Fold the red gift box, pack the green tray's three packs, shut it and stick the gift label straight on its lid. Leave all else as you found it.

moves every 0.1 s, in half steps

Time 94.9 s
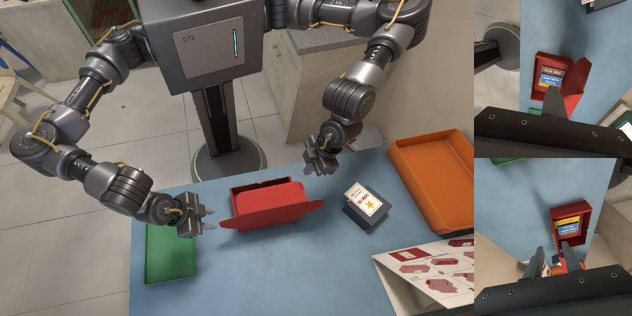C560 R472679296548587510480500598035e384613320 L546675332478598495520499402000e589588385

L582508468494500532500
L564514446494500532500
L552516433493500529500e502538490
L538516436495500524500e484532474
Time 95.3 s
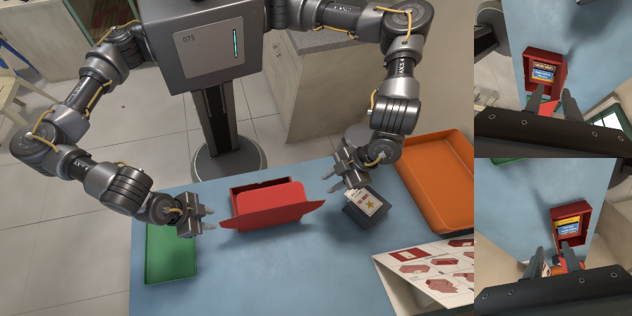C560 R471679296548587510480500598035e384613320 L559678320457590492519500402035e595597389

L529512447495500519500e485526477
L515508472496500511500e491518486
hold
hold
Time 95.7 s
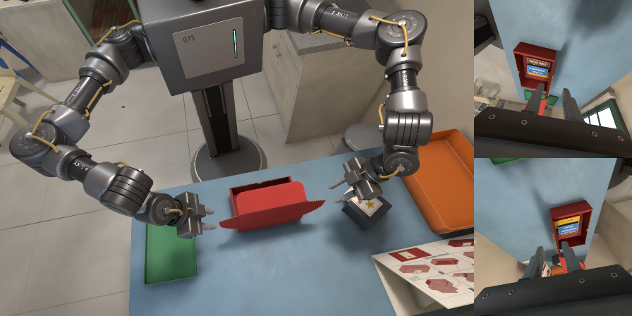C560 R471679296548587510480500598035e384613320 L562679315451587490519500402035e593601386

hold
hold
hold
L499500497
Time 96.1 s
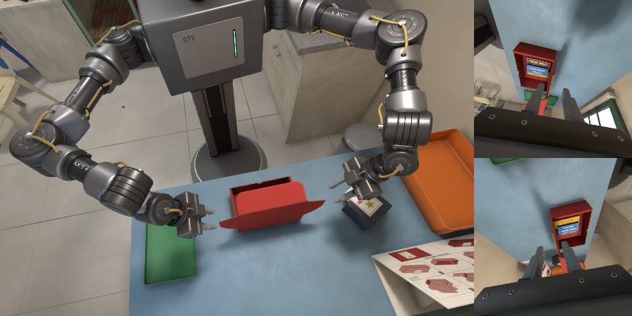C560 R471679296548587510480500598035e384613320 L562679315451587490519499402035e593601386

hold
L498500499
hold
hold
hold
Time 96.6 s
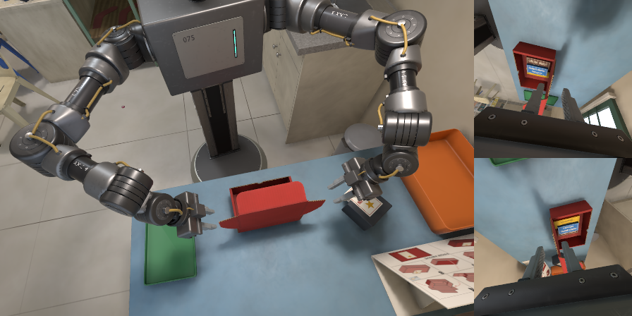C560 R471679296548587510480500598035e384613320 L562679315451587490519499402035e593601385

R513522505500500500496 L487522499500500500495
R525544508 L475544497
R535562509498500499500 L468562494
R536564508 L466564493
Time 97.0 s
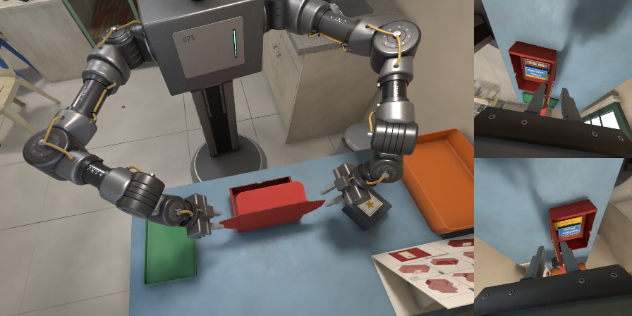C560 R477689298549587510480500598031e388618319 L557689314451587490519500402030e592606383

R531560508 L468558494
R523544507 L476544495
R513524505 L486522497497498501500
hold
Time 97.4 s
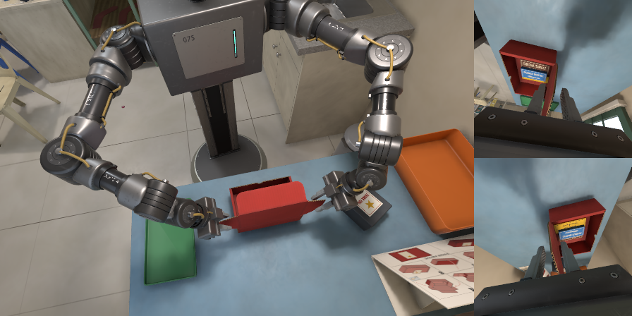C560 R481697299549587510480500598031e392624318 L553697313451586489520499402030e590612381

L499500502
R499498502498500499470 L499500502500500500470
R500500500
hold
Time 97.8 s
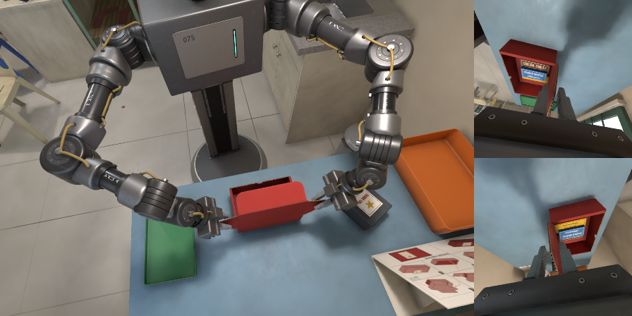C560 R481697299549587509480501598018e392624318 L552697313451586489520499402010e590613382

hold
hold
hold
R499500502500504500500 L500500500500498500500
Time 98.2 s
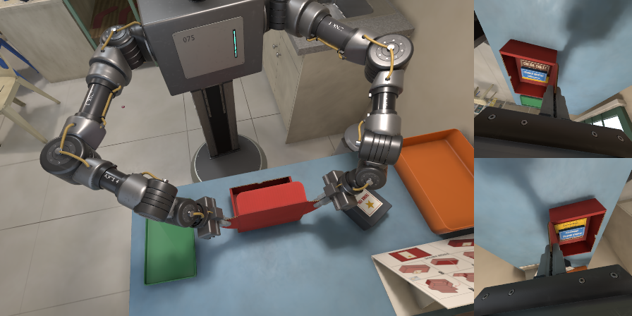C560 R481697299549587509480501598002e392624318 L552697313451586489520499402002e590613382

R500500506500516500500 L500500504500484500500
R498500510500530500500 L499500508500470500500
R499500513501538498500e477508504 L497500512500462500500
R501500513501540498500 L495500513499460502500
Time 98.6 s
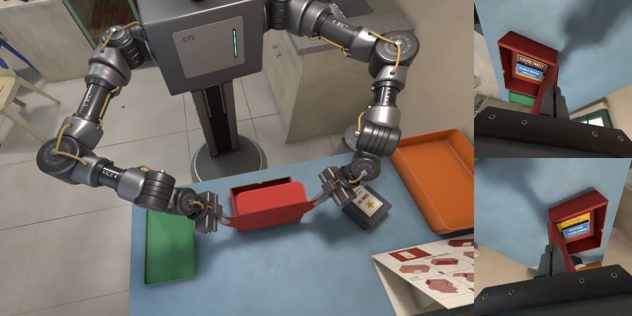C560 R481697301550587498502501600002e389626319 L552697315455587479540499409002e596614387

R502500512501540498500 L496500511499460502500
R502500512501540498500 L494500510501460503500
R503500510503538499500 L492500510501460503500e522506521
R502500512503540499500 L492500510501460503500
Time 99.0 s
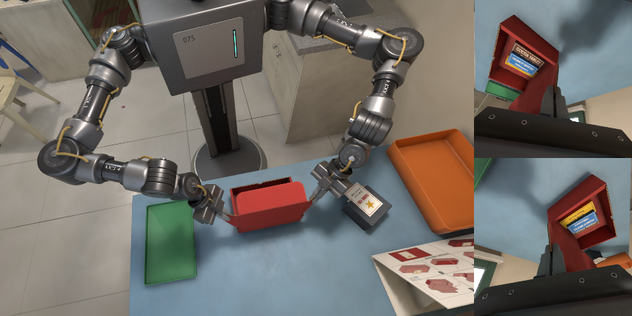C560 R481697303548586484530501595002e387628320 L551697317462586466565499424002e602617394

R505500510502540501500 L492500510502462501500
R505500510500540500500 L493500508500462500500
R506500511500538500500 L491500507500460500500
R506500511500538500500e539490494 L491500507499460502500
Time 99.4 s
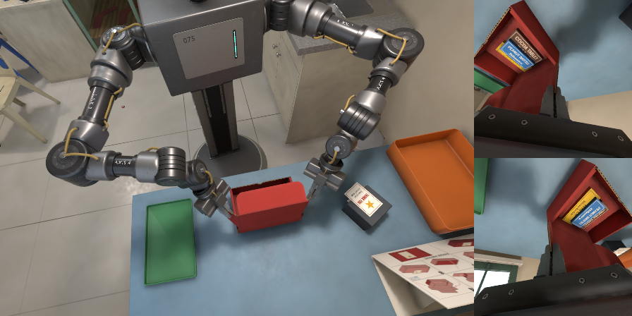C560 R482697305542586471556501583002e392629319 L549697318473586456584499446002e604619396

R507500509502540501500 L489500506502462501500
R507500509502540501500 L489500506502462501500
R507500509502540501500 L488500504500460500500
R508500507500536500500e557482497 L488500504500464500500
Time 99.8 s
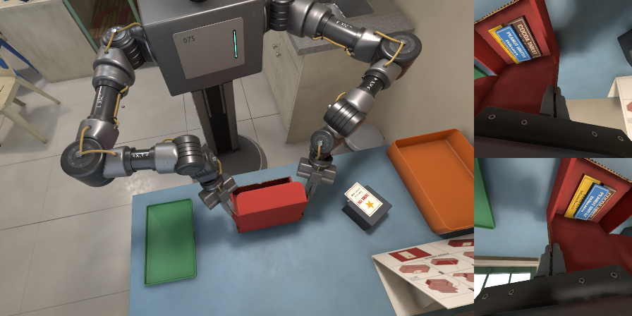C560 R484697307532586460577500563002e403627318 L547697319486586451596499472002e602619393

R505500504500524500500e541482499 L493500502499478502500
hold
R499500502 L497500501500498500500
hold
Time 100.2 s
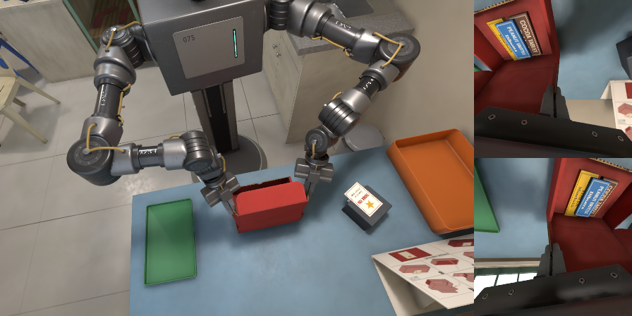C560 R484697307529586458582500558002e408624318 L546697320489586450598500478002e600619391

L500500500
R500500500500498500528 L502500501500504500528
R496500500500484500500 L506500502500516500500
R488500502500470500500 L510500506500528500500
